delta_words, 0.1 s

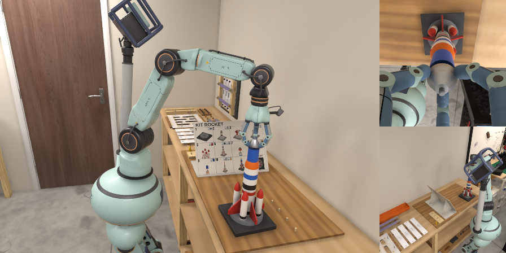R 252 373 868, 0 100 1, -28 1 -96, 35, tips 0 -26 145, 22 13 145, -21 13 145. Base. Camera 1595, 1 34 94, 100 -2 0

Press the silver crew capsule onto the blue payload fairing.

R down 5 tipaway 0 close 15t500523489i472483483m527484484 B500500500
